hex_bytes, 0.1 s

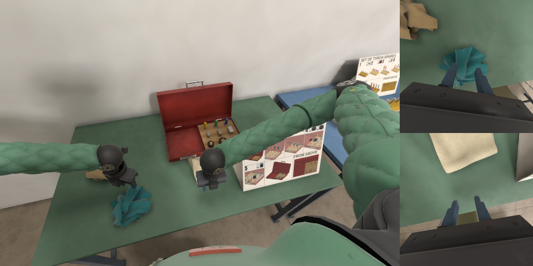R 45 688 291, 0 100 0, 98 0 20, 37. L -300 677 298, 0 100 0, 97 0 -25, 41. Base. Head -14 49. Camera 794, 0 76 65, 100 0 0

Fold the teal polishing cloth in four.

8107767FC800800800B007AA7888077FC804734AA4800800800800800
